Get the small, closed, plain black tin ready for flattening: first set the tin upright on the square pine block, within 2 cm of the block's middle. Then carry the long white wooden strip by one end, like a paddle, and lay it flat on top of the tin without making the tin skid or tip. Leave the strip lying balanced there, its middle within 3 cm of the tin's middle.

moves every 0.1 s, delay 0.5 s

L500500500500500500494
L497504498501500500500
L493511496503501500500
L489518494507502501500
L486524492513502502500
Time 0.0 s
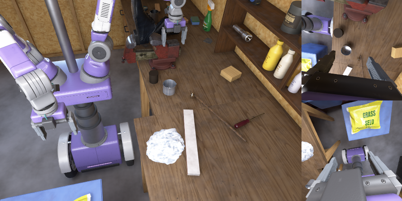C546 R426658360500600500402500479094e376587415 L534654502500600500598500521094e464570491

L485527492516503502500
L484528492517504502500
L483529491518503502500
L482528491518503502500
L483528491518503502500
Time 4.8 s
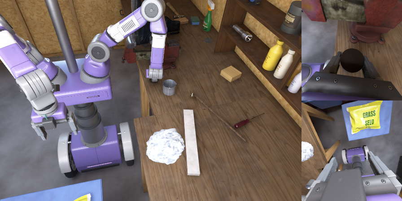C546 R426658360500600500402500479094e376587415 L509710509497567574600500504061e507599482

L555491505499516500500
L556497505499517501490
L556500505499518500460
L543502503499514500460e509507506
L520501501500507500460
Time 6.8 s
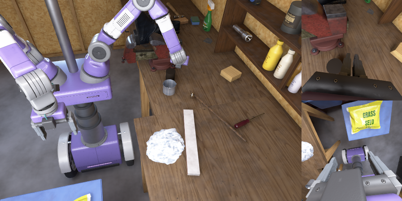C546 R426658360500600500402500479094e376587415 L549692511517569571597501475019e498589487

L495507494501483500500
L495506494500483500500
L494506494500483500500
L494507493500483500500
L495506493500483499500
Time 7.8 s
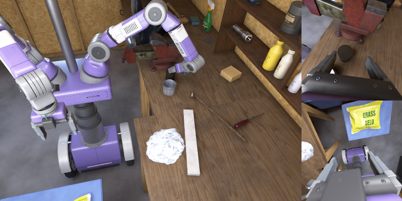C546 R426658360500600500402500479094e376587415 L542699504471568567592500539088e511603483

hold
hold
L496506506500500500492
L492513512
L489519517
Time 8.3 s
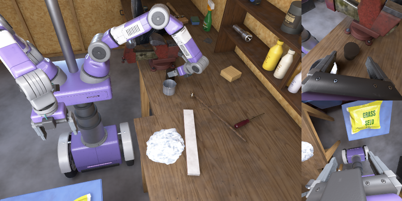C546 R426658360500600500402500479094e376587415 L540701502459568560582500557088e514609484

L487521519
L488519517
L491515513
L494511509
L496507506
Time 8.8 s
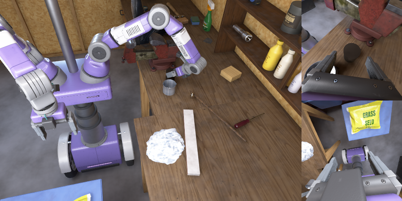C546 R426658360500600500402500479094e376587415 L538705505459568560582500557080e514609485

L498503503
hold
hold
L500500500500500500460
L500500500500500500460
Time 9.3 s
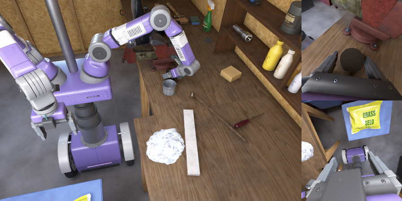C546 R426658360500600500402500479094e376587415 L533714513459568560582500557080e515612488

L500500500500500500460
hold
L500500500500500500460
L500500500500500500490
L500500500500500500490
L500500500500500500490
hold
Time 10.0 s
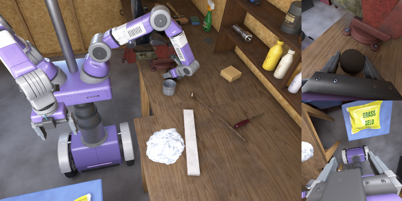C546 R426658360500600500402500479094e376587415 L532714513459568560582500557062e515612488

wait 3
L500489500
L502477500500501500500
L508465501500503500500
L515458501500506500500
L523463502500511500500
L529475504500516501500
L532484505501518500500e498497501
L534490504501519500500
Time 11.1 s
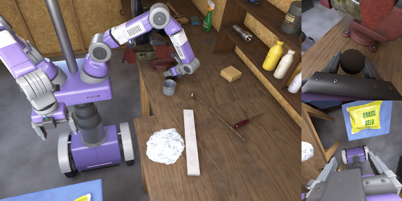C546 R426658360500600500402500479094e376587415 L533709513459568561583500556062e513609488

L535494504500519500500
L535497503500519500500
L535499502500519499500
L536500502500519499500
L536500503500519500500
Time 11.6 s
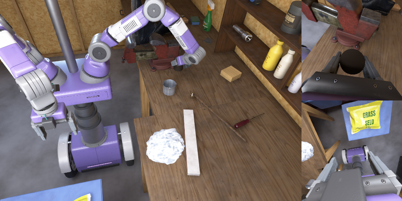C546 R426658360500600500402500479094e376587415 L546693515474568568594500535062e508601487

L536499503500519500500
L536499502500519499500
L535500502500519499500
L535500502500519500500
L535500502500519500500e503506509
